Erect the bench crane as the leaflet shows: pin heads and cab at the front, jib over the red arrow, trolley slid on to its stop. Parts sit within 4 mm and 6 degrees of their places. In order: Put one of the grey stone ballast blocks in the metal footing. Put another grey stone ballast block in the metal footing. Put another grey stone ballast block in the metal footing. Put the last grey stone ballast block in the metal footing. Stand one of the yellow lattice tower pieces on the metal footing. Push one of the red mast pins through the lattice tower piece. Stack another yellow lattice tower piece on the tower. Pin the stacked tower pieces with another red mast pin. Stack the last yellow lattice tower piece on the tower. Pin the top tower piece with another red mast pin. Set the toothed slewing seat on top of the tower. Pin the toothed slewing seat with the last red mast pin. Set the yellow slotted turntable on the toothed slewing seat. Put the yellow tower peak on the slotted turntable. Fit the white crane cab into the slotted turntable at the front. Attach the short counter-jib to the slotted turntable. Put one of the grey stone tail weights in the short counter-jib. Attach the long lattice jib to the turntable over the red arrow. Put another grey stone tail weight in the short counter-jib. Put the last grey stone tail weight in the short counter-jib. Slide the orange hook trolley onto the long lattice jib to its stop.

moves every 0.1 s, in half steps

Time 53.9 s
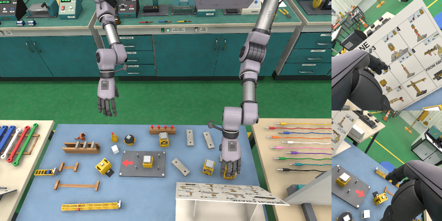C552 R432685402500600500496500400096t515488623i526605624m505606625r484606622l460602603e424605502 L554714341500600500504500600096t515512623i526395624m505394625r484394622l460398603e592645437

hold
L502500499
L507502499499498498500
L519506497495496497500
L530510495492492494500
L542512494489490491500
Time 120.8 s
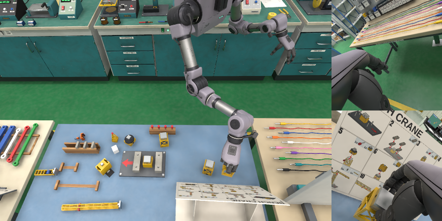C552 R567730344501600501469502405034t515522624i523570625m505570625r488542557l472539552e534693437 L674709511500600500432500574096t515512623i526395624m505394625r484394622l460398603e620698590

R466442484503538500500r500501499l500501499
R466446487503538500500
R461448488501538501500
R460450490501536501500
R463456493501532501500
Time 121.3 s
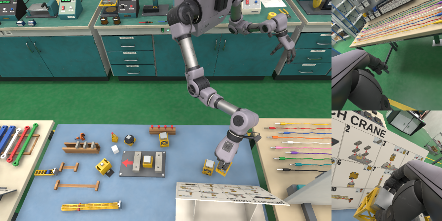C552 R557716341502600503439503421034t515522624i523570625m505570625r488543556l472540551e535687430 L675709511500600500432500574096t515512623i526395624m505394625r484394622l460398603e620698590

R467462494503528500500
R474470495501522501500
R484480496501514501500
R493490499
R497496500
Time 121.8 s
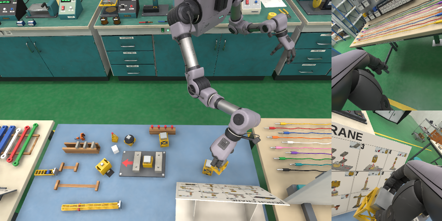C552 R552710340502600504427504432034t515522624i523570625m505570625r488543556l472540551e534684426 L675709511500600500432500574096t515512623i526395624m505394625r484394622l460398603e620698590

hold
hold
B500500499
B501501492
B502504479
B504507463
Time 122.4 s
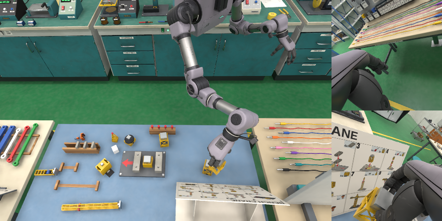C552 R547710340502600503425504434034t515522624i523570625m505570625r488543556l472540551e532684426 L675709508500600500434500575096t515512623i526395624m505394625r484394622l460398603e622698589

B506509449
B508511437
B508512429
B509513424
B509513423
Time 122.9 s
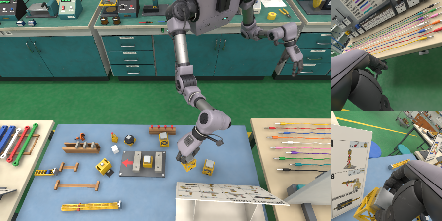C552 R513710345503600503413504452034t515522624i523570625m505570625r488543556l472540551e517684433 L674709481500600500453500588096t515512623i526395624m505394625r484394622l460398603e640699571

B509513426
B508511432
B507510442
B505508453
B503506468
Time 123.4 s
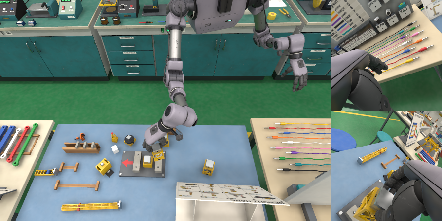C552 R479710358503600502404504473034t515522624i523570625m505570625r488543556l472540551e503684443 L667709454500600500474500597096t515512623i526395624m505394625r484394622l460398603e654699549

B502502484
hold
hold
hold
hold
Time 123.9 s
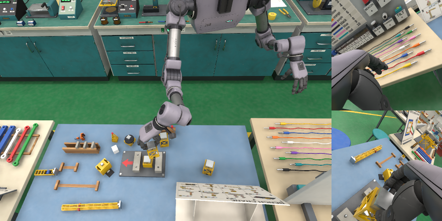C552 R475710360503600502403504476034t515522624i523570625m505570625r488543556l472540551e501684444 L665709450500600500477500597096t515512623i526395624m505394625r484394622l460398603e656699546

R500498500500502500500
hold
hold
hold
R491508502500506502500
R480520505500514502500
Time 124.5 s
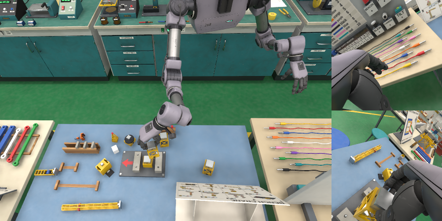C552 R474710360503600502403503478034t515522624i523570625m505570625r488543556l472540551e501684444 L665709450500600500477500597096t515512623i526395624m505394625r484394622l460398603e656698547

R468536510499524504500
R462546513499530504500
R464556511497532503500
R471560509497526503500
R484554506500516502500
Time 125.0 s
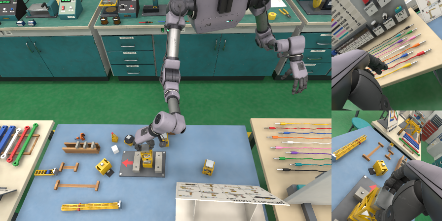C552 R466723363500600500400500501034t515522624i523570625m505570625r488543556l472540551e499684444 L665709450500600500477500597096t515512623i526395624m505394625r484394622l460398603e656698547

R493540502
R500522500
R500508498
hold
R500498500
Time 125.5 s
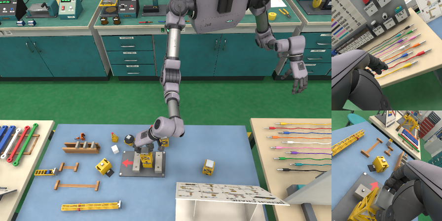C552 R465729363500600500400500504034t515522624i523570625m505570625r488543556l472540551e500684444 L665709450500600500477500597096t515512623i526395624m505394625r484394622l460398603e656698546

hold
hold
hold
R500502500500500502500
R500506500
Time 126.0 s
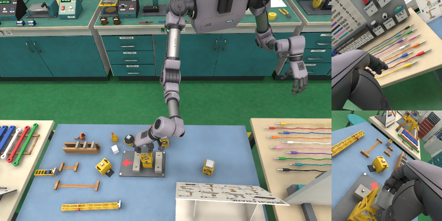C552 R465729363499600500400499504034t515522624i523570625m505570625r488543556l472540551e500684444 L665709450500600500477500597096t515512623i526395624m505394625r484394622l460398603e656698546

R500508502500500502500
R500508502
R500508500
R500510500
R500510500
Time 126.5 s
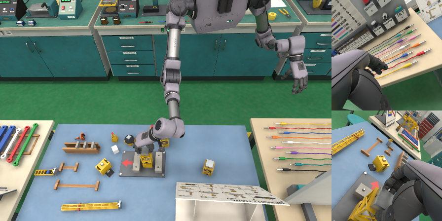C552 R465731364499600500400499504034t515522624i523570625m505570625r488543556l472540551e500684444 L665709450500600500477500597096t515512623i526395624m505394625r484394622l460398603e656698546

R500512500
R500512500
R500510500
R500510500
R500510500
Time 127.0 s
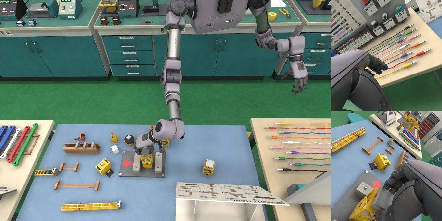C552 R465735364499600500400499504034t515522624i523570625m505570625r488543556l472540551e501684445 L665709450500600500477500597096t515512623i526395624m505394625r484394622l460398603e656698546

R500512500
R499510498
R499510498
R500510500
hold
R500498500
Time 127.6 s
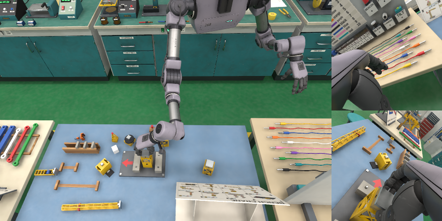C552 R465737364499600500400499504034t514522624i523570625m505570625r488543556l472540551e501684444 L665709450500600500477500597096t515512623i526395624m505394625r484394622l460398603e656698547

hold
R500500500
hold
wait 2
R500498500t501520495i499490497m500490497
Rt500508499i500496499m500496499
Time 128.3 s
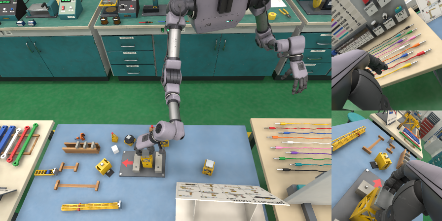C552 R465737364499600500400499504034t514521624i523570625m505570625r488543556l472540551e501684444 L665709450500600500477500597096t515512623i526395624m505394625r484394622l460398603e656698546

Rt500499500i500501500m500501500
hold
Ri500501500
R500496500t501500500i500501500m500501500
R500480500t500498500i500502500m500502500
R502462500501498502500t501501500i500499500m500499500r500497510l501497509
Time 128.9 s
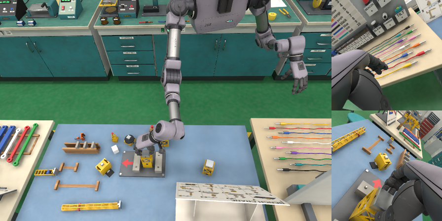C552 R465735364499600500400499504039t515519624i523573625m505573625r488543556l472540551e501684445 L665709450500600500477500597096t515512623i526395624m505394625r484394622l460398603e656698546

R501452504505490505500i500495500m500499500
R503450511510480511500t500501500
R503462521513474514500t500502500i500500499m500499500
R507480531517472515500t501511498i500497499m500494498r500501499l500501499
R507496539519470515500t500501500i500499500m500498500r500500501l500501500
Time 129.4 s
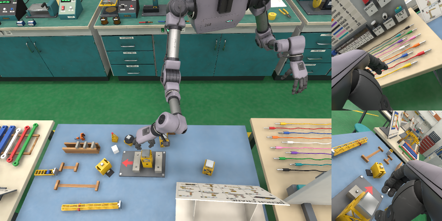C552 R465725368489599508401490486032t515523624i522569625m505570625r489540565l473537559e500688449 L665709450500600500477500597096t515512623i526395624m505394625r484394622l460398603e656698546

R506502543518468517500t500502500i500498501m500497500r500500501
R504506542516468517500t500501500i500501500r500500501
R504510540516470517500t501512498i500496499m500494499r500501498l500500498
R505512538517470515500t500501500i500499500m500499500r500501500l500499500
R504514540519470515500t500502500i500498500m500498500r500499500
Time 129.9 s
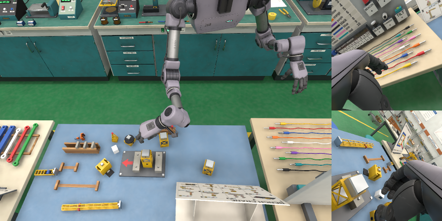C552 R466726379472594517411481458019t516531623i522566625m505565625r489541565l473538558e500697462 L665709450500600500477500597096t515512623i526395624m505394625r484394622l460398603e656698546

R504516540517470515500t499495502i500502501m500502501r500499501
R506518541516470517500t499497501
R506518541516468517500
R506518541517468515500m500501500
R505518538517470515500
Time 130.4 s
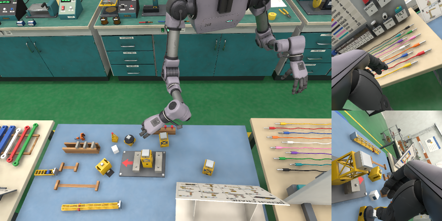C552 R467730389454586521430478432026t515526625i522567626m505567625r489540566l473537559e499704477 L665709450500600500477500597096t515512623i526395624m505394625r484394622l460398603e656698546

R506516541517470515500
R506516541517470515500
R506518541517470515500
R504518540516470517500
R506516543516470517500
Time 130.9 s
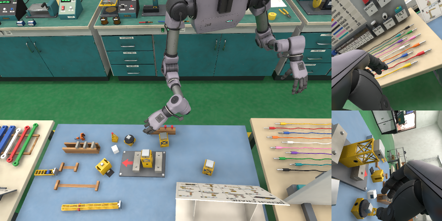C552 R468734400437575518454482413026t515526624i522567626m505567625r489540566l473537559e499707492 L665709450500600500477500597096t515512623i526395624m505394625r484394622l460398603e656698546

R505516545519470515500
R506518543517470515500
R504518542517468515500
R506516543517470515500
R504514540515472514500
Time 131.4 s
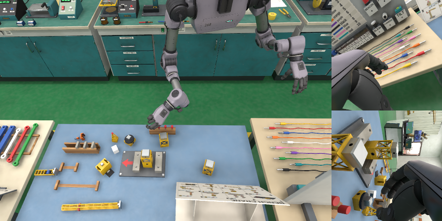C552 R469737410423563510481493402026t515526624i522567626m505567625r489540566l473537559e497708509 L665709450500600500477500597096t515512623i526395624m505394625r484394622l460398603e656698546

R504514534514476512500
R502510525510482509500
R502506515507488506500
R500504506
R500502502
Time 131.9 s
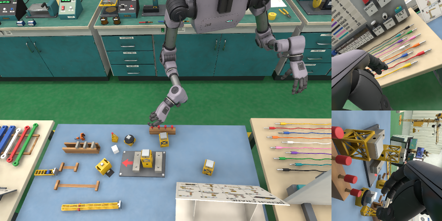C552 R469739416418557503496500400026t515526624i522567626m505567625r489540566l473537559e496707517 L665709450500600500477500597096t515512623i526395624m505394625r484394622l460398603e656698546

R500500502
hold
hold
hold
R502514499
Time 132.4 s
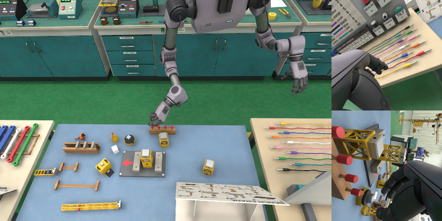C552 R469739416418557503496500400026t515526624i522567626m505567625r489540566l473537559e496706518 L665709450500600500477500597096t515512623i526395624m505394625r484394622l460398603e656698546

R504528499
R508540500
R508546500
R504546499502498499500
R502540500t500502500i500498500m500498500
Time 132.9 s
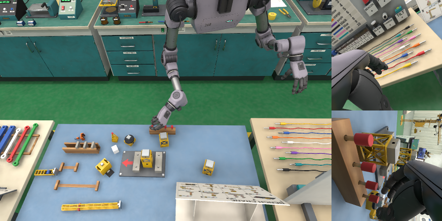C552 R471750416418557503496501400026t515526624i522567626m505567625r489540566l473537559e498707517 L665709450500600500477500597096t515512623i526395624m505394625r484394622l460398603e656699546

R500530500t500506500i499494500m500495500
R502524500m500495500
R502514499t500505500i499494500m500495500
Rt500505500i499494500m500495500
Rt500505500i499494500m500495500
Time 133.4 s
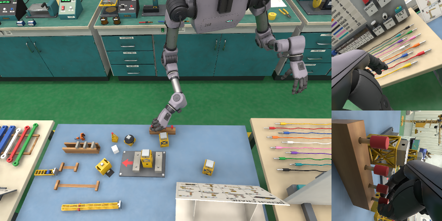C552 R471754416418558503497501400011t515533625i521559626m505560626r489540566l473537559e498707516 L665709450500600500477500597096t515512623i526395624m505394625r484394622l460398603e656698546

Rt500505500i499493500m500495500
Rt501503499i500497499m500499499
Rt501508497i500496498m500497498r500500499l500500499
R498500501t502513495i500494497m500496497r500500497l500500498
Rt502515495i499492497m500494497l500500497
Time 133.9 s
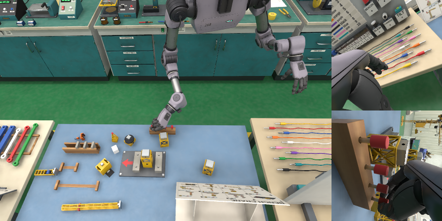C552 R471754416418558503497501400008t515535624i521558626m505558625r489540564l473537558e498707516 L665709450500600500477500597096t515512623i526395624m505394625r484394622l460398603e656698546

Rt501514496r500500497
Rt501513496r500500497l500500498
R500488500l500500498
R500470500r500500497l500500498
R500450500498502500500
